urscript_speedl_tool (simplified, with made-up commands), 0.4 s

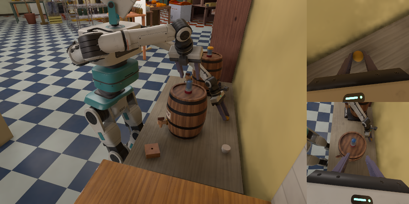R 167 366 791, 28 86 42, 90 -8 -42, 64. L 484 768 1004, 43 84 -32, -60 0 -80, 43. Base. Camera 787, 0 54 84, 100 1 0

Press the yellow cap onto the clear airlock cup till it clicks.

right: speedl(in_tool([-0.003, -0.001, -0.002, -0.01, -0.01, -0.01]), a=5)
right: rq_move(127)
left: speedl(in_tool([0.000, 0.000, 0.000, 0.00, 0.00, 0.00]), a=5)
left: rq_move(192)
set_base([0.000, 0.000, 0.000])
